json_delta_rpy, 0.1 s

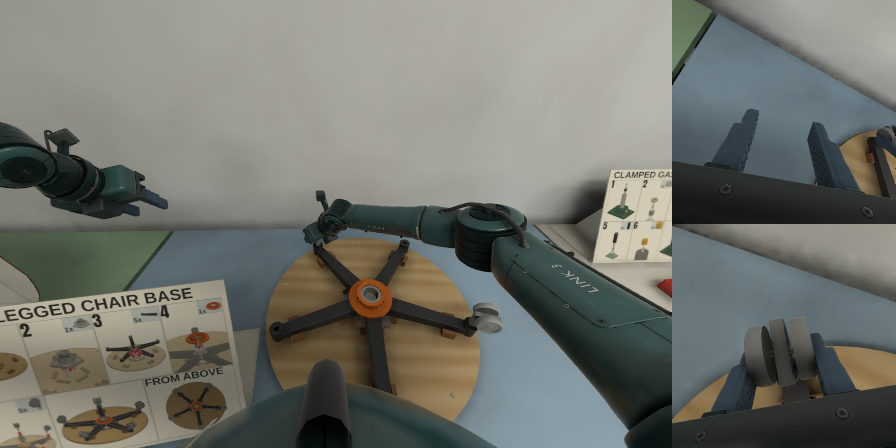R 648 47 88, 51 36 -78, 58 -81 1, 47. L 512 379 306, 61 0 -79, 19 -97 15, 48. Base. Camera 115 -3 580, 77 -3 -64, -4 -100 0

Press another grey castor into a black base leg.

{"right": {"grip": 0.33}}
